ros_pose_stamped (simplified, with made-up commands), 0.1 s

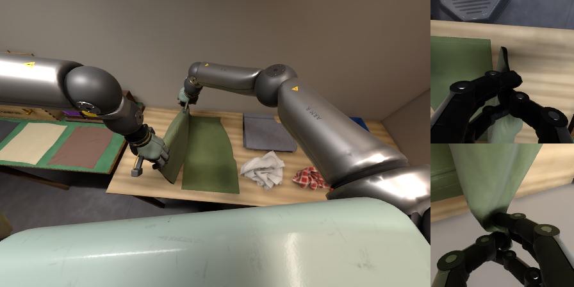R 758 103 913, 50 28 -82, 8 93 36, 2, tips 0 -5 142, 23 0 144, 0 15 149, -23 -12 140. L 356 177 1008, 0 0 -100, 18 98 0, 0, tips 0 5 142, 23 8 140, 0 -11 148, -23 5 142. Base. Head -5 58. Camera 125 -4 1477, 52 -5 -85, -9 -100 0
right_pose: {position: {x: 0.7577, y: 0.1030, z: 0.9129}, orientation: {x: 0.085, y: 0.951, z: 0.168, w: 0.246}}
right_gripper: {position: 0.0015}
right_thumb: {thumb_x: 0.0000, thumb_y: -0.0046, thumb_z: 0.1417}
right_index: {index_x: 0.0230, index_y: -0.0002, index_z: 0.1443}
right_middle: {middle_x: 0.0000, middle_y: 0.0146, middle_z: 0.1488}
right_ring: {ring_x: -0.0230, ring_y: -0.0123, ring_z: 0.1400}
left_pose: {position: {x: 0.3565, y: 0.1766, z: 1.0077}, orientation: {x: 0.091, y: 0.996, z: 0.002, w: 0.002}}
left_gripper: {position: 0.0000}
left_thumb: {thumb_x: 0.0000, thumb_y: 0.0055, thumb_z: 0.1420}
left_index: {index_x: 0.0230, index_y: 0.0080, index_z: 0.1403}
left_middle: {middle_x: 0.0000, middle_y: -0.0111, middle_z: 0.1484}
left_ring: {ring_x: -0.0230, ring_y: 0.0049, ring_z: 0.1423}
base: {forward: 0.0000, left: 0.0000, turn_left: 0.000}
head: {pan: -0.086, tilt: 1.014}

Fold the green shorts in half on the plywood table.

right_pose: {position: {x: 0.7573, y: 0.1006, z: 0.9122}, orientation: {x: 0.085, y: 0.951, z: 0.168, w: 0.247}}
right_gripper: {position: 0.0000}
right_thumb: {thumb_x: 0.0000, thumb_y: 0.0139, thumb_z: 0.1301}
right_index: {index_x: 0.0230, index_y: -0.0095, index_z: 0.1396}
right_middle: {middle_x: 0.0000, middle_y: -0.0069, middle_z: 0.1395}
right_ring: {ring_x: -0.0230, ring_y: -0.0124, ring_z: 0.1390}
left_pose: {position: {x: 0.3551, y: 0.1720, z: 1.0073}, orientation: {x: 0.091, y: 0.996, z: 0.002, w: 0.002}}
left_thumb: {thumb_x: 0.0000, thumb_y: -0.0128, thumb_z: 0.1297}
left_index: {index_x: 0.0230, index_y: 0.0089, index_z: 0.1397}
left_middle: {middle_x: 0.0000, middle_y: 0.0100, middle_z: 0.1390}
left_ring: {ring_x: -0.0230, ring_y: 0.0098, ring_z: 0.1394}
base: {forward: 0.0002, left: 0.0001, turn_left: 0.000}
